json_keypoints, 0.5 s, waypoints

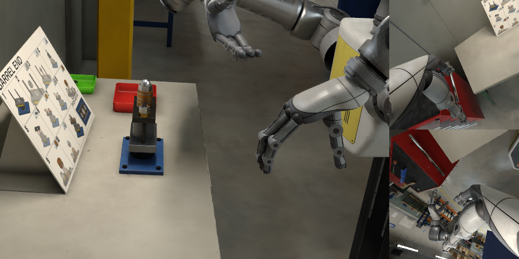R 471 256 459, -28 91 31, -10 29 -95, 104, tips 9 -10 133, 25 112 135, 6 113 135, -11 113 131. L 417 531 319, 0 0 -100, -100 0 0, 104, tips 9 10 133, 25 -112 135, 7 -113 135, -11 -113 131. Base. Camera 725 1292 750, -16 -88 -44, -99 13 8
{"right": {"points": [504.1, 146.4, 422.1, 477.0, 237.9, 517.6, 464.4, 273.5, 399.8], "thumb": [8.7, -10.1, 133.0], "index": [24.9, 112.3, 134.9], "middle": [6.5, 112.8, 135.3], "ring": [-11.4, 113.2, 131.3]}, "left": {"points": [417.2, 531.1, 439.3, 355.2, 530.8, 319.4, 478.9, 530.8, 319.2], "thumb": [8.8, 9.9, 133.1], "index": [24.9, -112.5, 134.8], "middle": [6.5, -112.6, 135.3], "ring": [-11.4, -113.3, 131.3]}, "base": [0.0, 0.0, 0.000]}

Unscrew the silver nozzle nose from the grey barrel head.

{"right": {"points": [534.1, 167.0, 421.8, 648.8, 212.0, 477.1, 570.7, 296.6, 431.8], "thumb": [8.8, -9.9, 133.1], "index": [24.9, 112.2, 134.9], "middle": [6.5, 112.7, 135.4], "ring": [-11.4, 113.0, 131.4]}, "left": {"points": [417.4, 530.7, 439.2, 355.4, 530.6, 319.3, 479.1, 530.6, 319.1]}, "base": [0.0, 0.1, 0.000]}
